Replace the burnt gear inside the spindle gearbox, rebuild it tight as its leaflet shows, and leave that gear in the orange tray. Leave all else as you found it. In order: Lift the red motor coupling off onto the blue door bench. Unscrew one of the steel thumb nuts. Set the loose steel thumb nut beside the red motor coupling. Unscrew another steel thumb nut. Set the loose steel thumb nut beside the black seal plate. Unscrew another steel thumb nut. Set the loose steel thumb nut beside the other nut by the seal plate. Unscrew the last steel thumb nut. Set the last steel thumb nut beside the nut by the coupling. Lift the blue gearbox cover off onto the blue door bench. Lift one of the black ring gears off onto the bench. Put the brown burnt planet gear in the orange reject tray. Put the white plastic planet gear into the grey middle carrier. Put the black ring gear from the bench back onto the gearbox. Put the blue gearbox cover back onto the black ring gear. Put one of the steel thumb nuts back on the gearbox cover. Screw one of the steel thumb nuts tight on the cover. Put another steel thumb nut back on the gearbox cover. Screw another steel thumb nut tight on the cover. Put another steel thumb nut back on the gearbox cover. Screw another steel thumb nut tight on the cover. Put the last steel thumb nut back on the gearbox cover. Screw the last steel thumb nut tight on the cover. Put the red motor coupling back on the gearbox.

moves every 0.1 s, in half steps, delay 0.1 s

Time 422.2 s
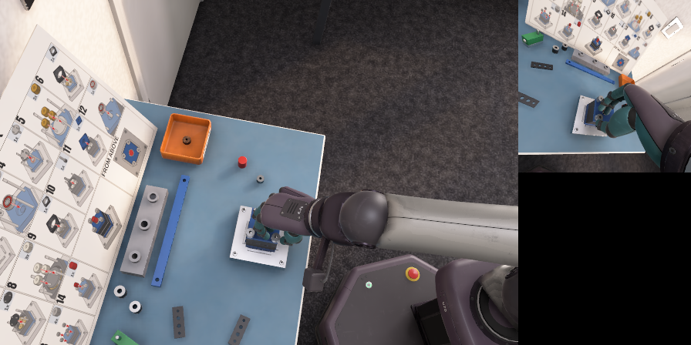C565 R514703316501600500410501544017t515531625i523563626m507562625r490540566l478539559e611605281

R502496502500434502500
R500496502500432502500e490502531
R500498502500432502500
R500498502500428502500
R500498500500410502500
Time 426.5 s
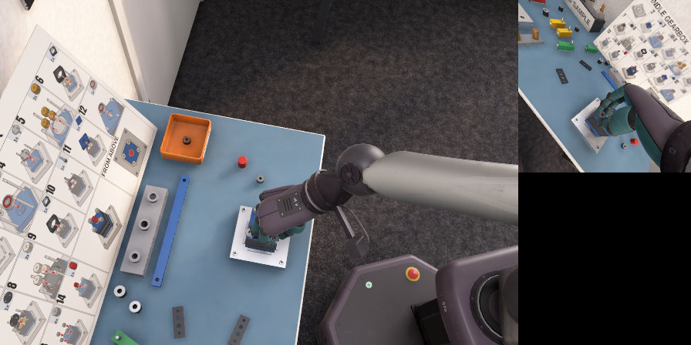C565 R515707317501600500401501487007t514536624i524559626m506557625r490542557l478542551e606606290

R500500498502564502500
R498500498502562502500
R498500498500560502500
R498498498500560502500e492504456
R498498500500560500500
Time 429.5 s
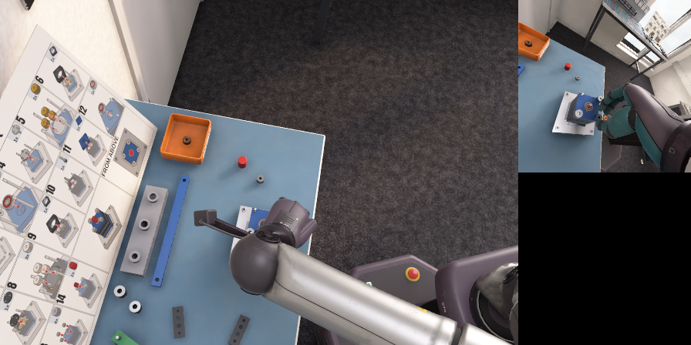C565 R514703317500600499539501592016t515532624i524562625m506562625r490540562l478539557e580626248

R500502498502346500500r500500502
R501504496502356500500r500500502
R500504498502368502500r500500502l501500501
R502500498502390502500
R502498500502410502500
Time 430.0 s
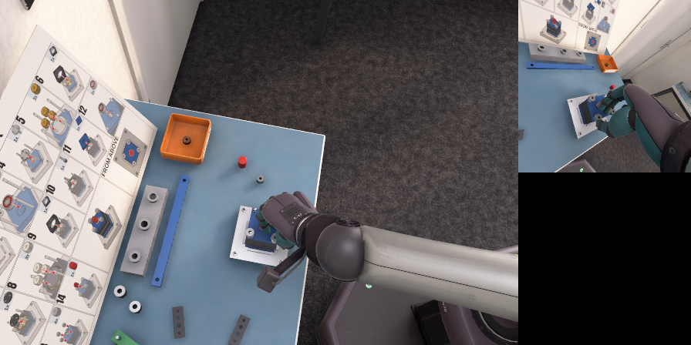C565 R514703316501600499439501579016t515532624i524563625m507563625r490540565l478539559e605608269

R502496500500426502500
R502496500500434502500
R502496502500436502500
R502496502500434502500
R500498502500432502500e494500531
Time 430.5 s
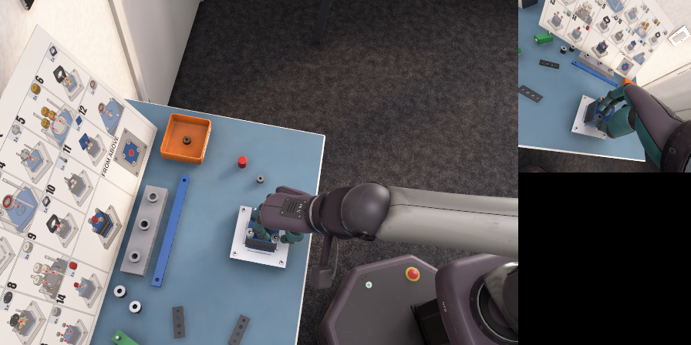C565 R514703316501600500406501535016t515532624i524563625m507563625r490540566l479539559e611605283

R500498502500432502500
R500498502499432504500
R500496500500418502500
R500498500500396502500
R500498500500374502500
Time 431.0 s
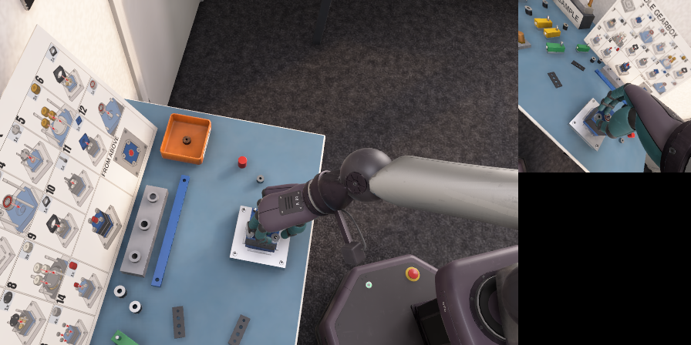C565 R514703316501600500401501487016t515532624i524563625m507563625r490540566l479539559e608606289

R500498502498356502500
R502498502498348502500
R502500502498344500500
R504502503498342500500
R504502503498342498500
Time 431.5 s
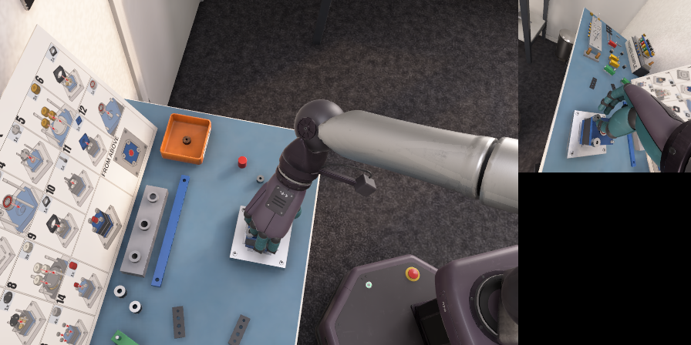C565 R514703316499600501455501411016t515532624i524563625m507563625r490540566l479539559e589612299

R505502503498342498500
R504500501501342496500
R504504501501362496500
R502516500503408496500
R502524502
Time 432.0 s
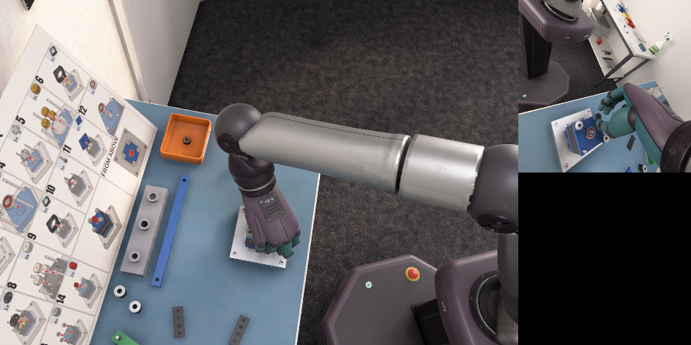C565 R514703316499600499559500419016t515532624i524563625m507563625r490540566l479539559e572623305

R502520500502482498500
hold
R502502500500498500500
hold
hold
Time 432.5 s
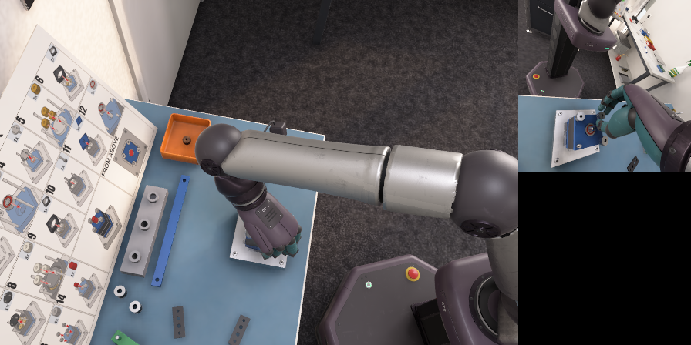C565 R514706316500600500575500433016t515532624i524563625m507563625r490540566l479539559e568625305

Rt500505500i500496500m500495500
R502500498
Rt500505500i500496500m500495500
Rt501500500i500496500m500499500
Rt501505499i500499500m500498499
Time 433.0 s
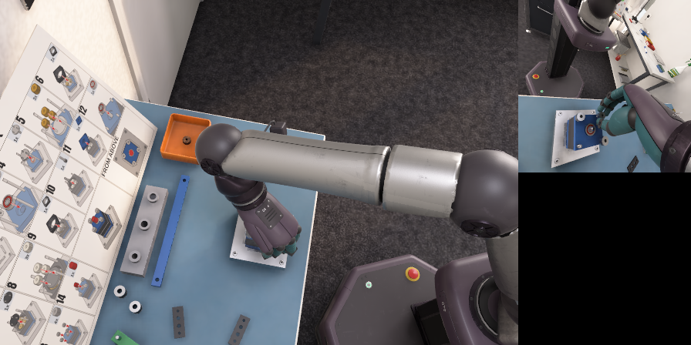C565 R514706316500600500574500433010t515534625i524559626m507559626r490540566l479539559e568625305

Rt501509497i499498499m499496498r500501498l500500498
R502500500500518500500m499497498r500500497
R504500501500560500500i499497499m500496499l501500497
R504500501500604500500m500497499r500500497e536472501
R504500501500634500500t500508498i499496499r500500497l501500498
R504500501500646500500t501510498m500496499l500500498
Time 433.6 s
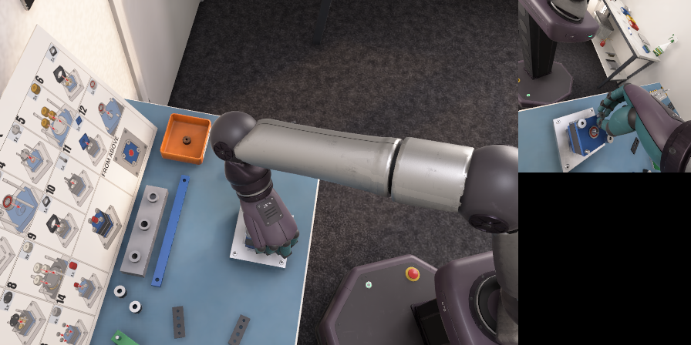C565 R514707317500600500547500412008t515535624i524559625m506558625r490540562l479539556e571623306

R504500501500650500500t501511497i499496499r500500497l500500498
R504500499500650502500m500496498l500500498
R504500499500650502500t502511496r500501497l500501498
R504500499500650502500l500501498
R504500499500650502500l500501498
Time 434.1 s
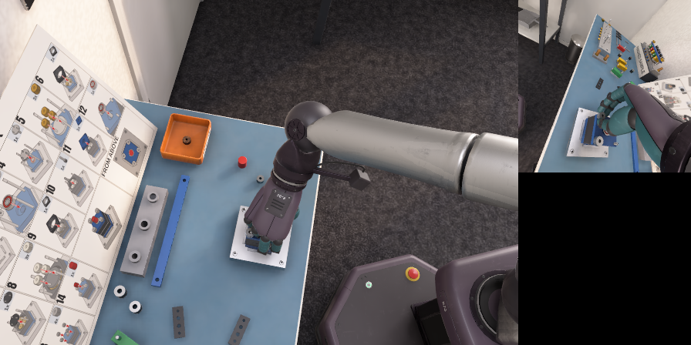C565 R514707317500600501447501415008t513535624i523558625m506558625r490540558l479540553e587613300

R504500499500642502500
R504498499500622502500t505511497i499495498r500501499l500501499
R502498498500602502500
R502498500502588502500
R502498500502578502500t506510498m499494498r499501499
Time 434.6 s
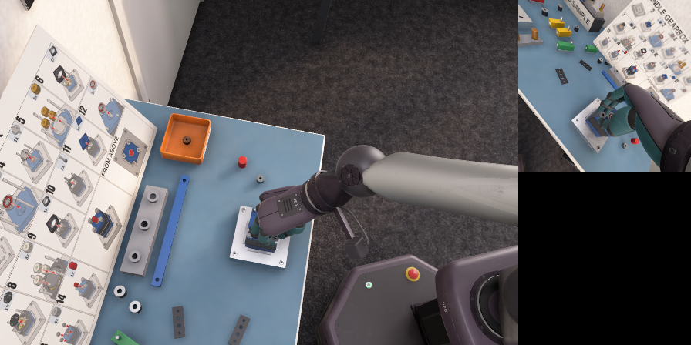C565 R515707316501600499401501489007t512537624i523558625m506559625r490542557l478541551e605606290

R502498500502570502500t507508498i499496499
R500498500500564502500t507506499i499497499m500494498
R500500500500562502500t507507498i499496499r500501500
R500500500500560500500t506508497i499495498
R498500498500564500500t506510497i499493498e484506446
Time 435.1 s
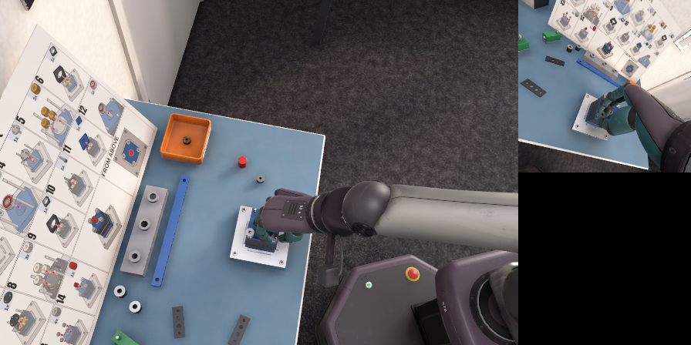C565 R515707316500600499407500536007t513537624i524560626m506557625r490543556l478542551e610605285

R498500498500574500500
R498498500502582500500
R498498500502592500500
R500496502502610500500
R500496502502618500500
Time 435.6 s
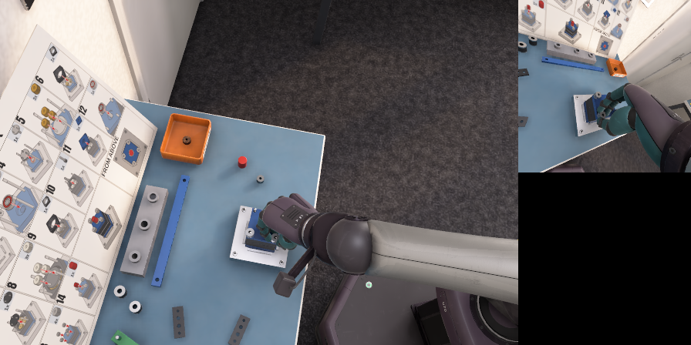C565 R514707316500600499439501579007t514536624i524557625m507559625r490543556l478542551e605608271

R500498500502590500500
R502498500502552500500i498497499m499494498
hold
Rt504510497i499497499m499493497
Rt502508498i499497499m500495498
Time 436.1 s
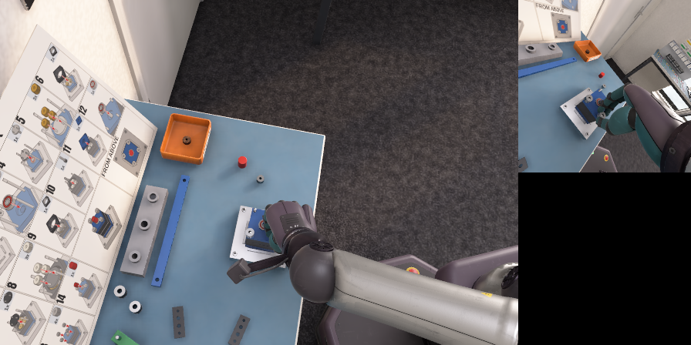C565 R514707316499600500483500598007t517536625i523558625m506558626r490543556l478542551e594616255

Rt501507498
Rt500503499i499498499m500499499
Rt500500499i500501500m500501500
Rt500498500i500502500m500503500
Rt500496500i500504500m500505500
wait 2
Rt499499500r500498504l500498504
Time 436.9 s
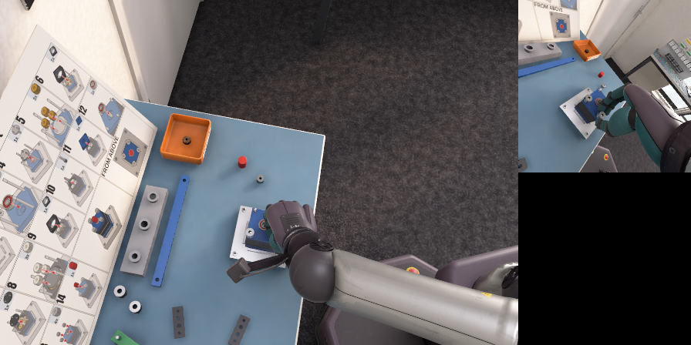C565 R514707316500600500483500599015t517532625i523562625m506562625r490543556l478542551e594616255

Rr500499503l500499503
R502488502r500498507l501498506
R502470502t499500500
R498464520500478500500r500500504l501499504
R497472548500442500500r500500502
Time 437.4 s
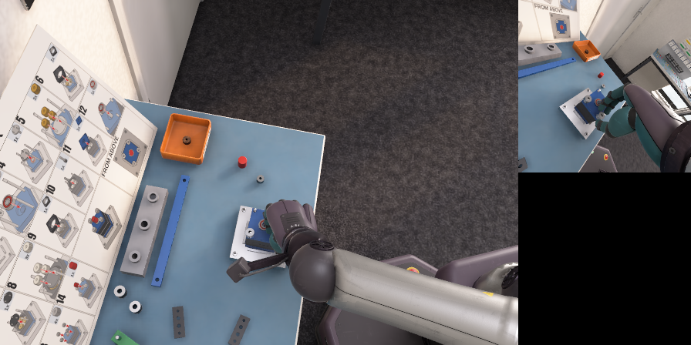C565 R514705316500600500483500598017t516531625i523563625m506563625r490541563l479539557e595615255

R495486568498420500500r500500502l500500502
R494494570498416500500
R493498564500420500500
R494498560502424502500
R495498556502430502500
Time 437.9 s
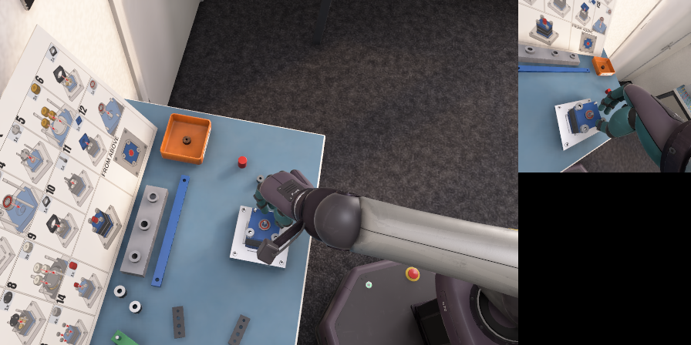C565 R513702327501600499440502580017t515531625i523563625m506563625r490541565l478539560e601608273

R495496554502436502500
R496496552502438502500
R496496552500438502500
R495496554500436502500
R495496556500432502500
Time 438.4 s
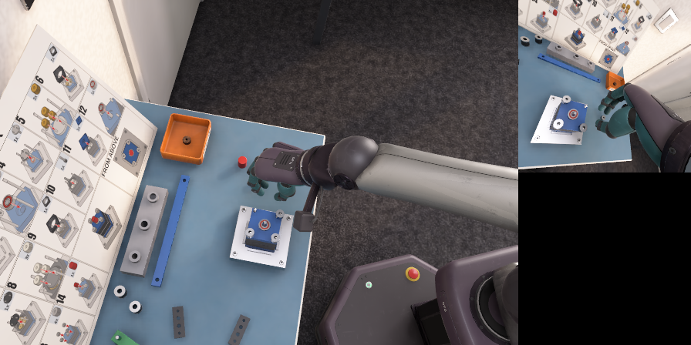C565 R512702338501600500410501544017t515531625i523563625m506563625r490541566l478539560e603607288

R493500558500428502500
R493510568499414504500
R491526576499404504500
R493558564499422504500
R496588542499450504500
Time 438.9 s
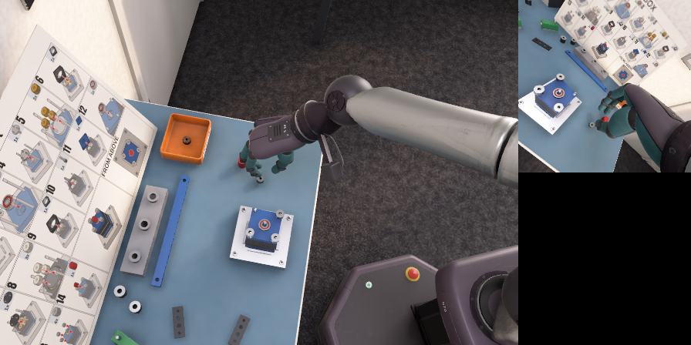C565 R510703350501600500400501492017t515531625i523563625m506563625r490541566l478539560e595610304

R501600516
R503590505
R504562501500498500500
hold
hold
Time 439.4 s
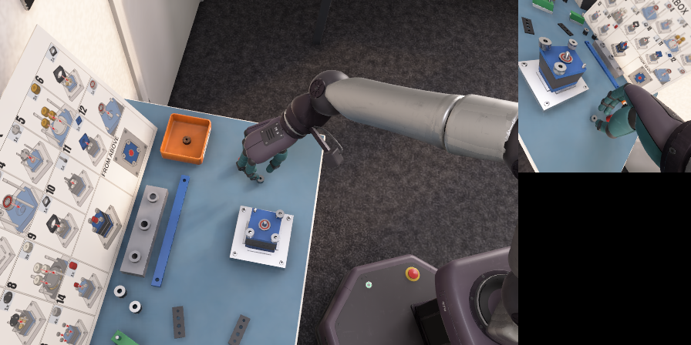C565 R509720356500600500405500470017t515531625i523563625m506563625r490541566l478539560e586618317

hold
hold
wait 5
R500510498
R498522498e485508503
R498530498
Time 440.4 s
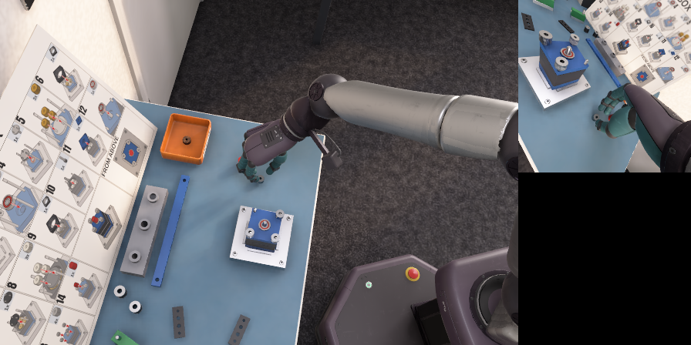C565 R509722356500600500405500470017t515531625i523563625m506563625r490541566l478539560e585618318

R498532498
R500526498
R502520498
R502512498
hold
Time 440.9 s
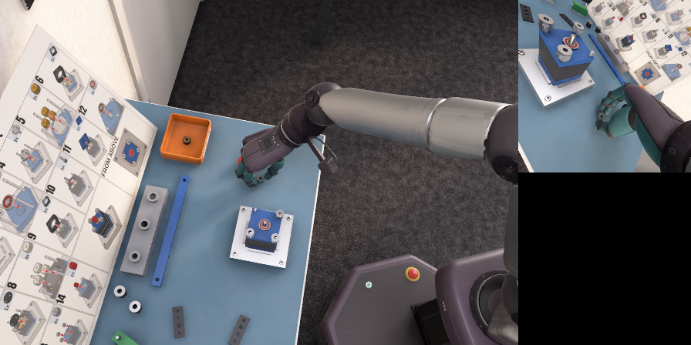C565 R509728355500600500405500470017t515531625i523563625m506563625r490541566l478539560e582620319

hold
Rt500506500i500495500m500495500
hold
Rt500506500i500495500m500495500
Rt500501500i500495500m500494500
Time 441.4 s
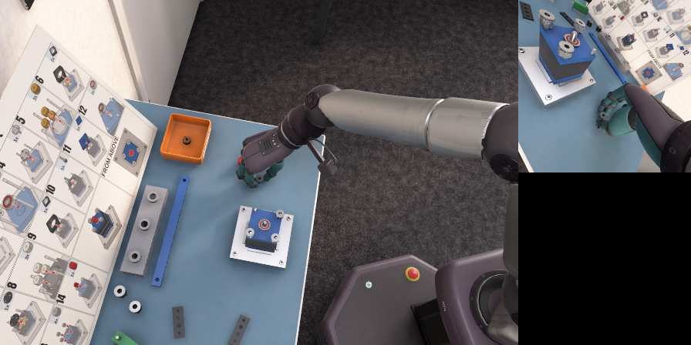C565 R509729355500600500405500470011t515534625i523560626m506560626r490541566l478539560e582621320

Rt500505498i500498499m500498499
Rt500509497i500497499m500497498r500500498l501500498
Ri500499499m500499498r500500497l501500497
Rt500509497i499497499m500496498
Rt501508498i499496499r500500497l501500497
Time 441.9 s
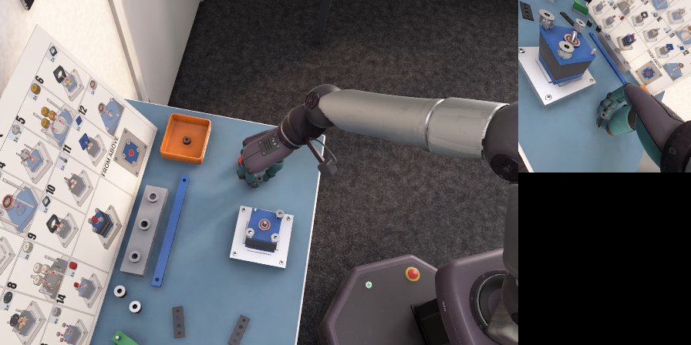C565 R509729355500600500405500470008t515536624i524558626m506559625r490541564l479539558e582621320

Rr500500497
hold
Rr500501497l500501498
hold
R502480500
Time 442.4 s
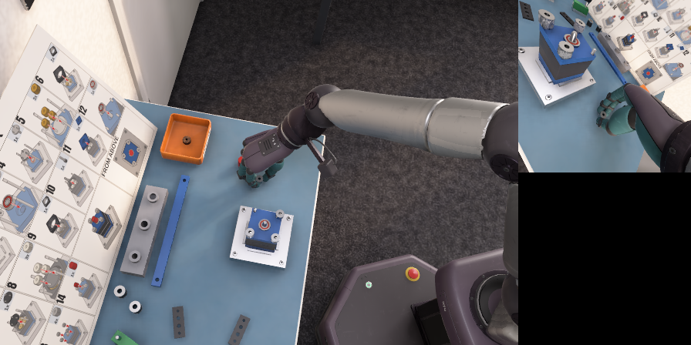C565 R509729355500600500405500470007t516536625i524558626m506558625r490541560l479539555e582621320

R502446500r500501499l500501499
R502410500
R502382498
R502376492500482500500
R498386479500450500500
